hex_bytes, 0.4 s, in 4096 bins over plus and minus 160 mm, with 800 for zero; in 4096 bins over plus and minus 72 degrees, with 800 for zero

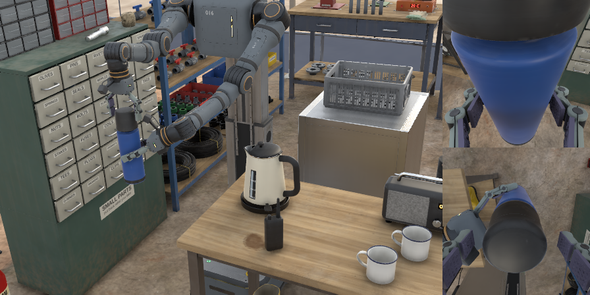R -358 711 1747, 2 100 -2, -84 3 54, 106. L -361 843 1742, -89 43 13, 15 2 99, 72. Camera 1941, -2 43 90, 100 4 0

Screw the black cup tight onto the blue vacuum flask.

7F77FF8087FF7F87FF60C80080080080080080069D
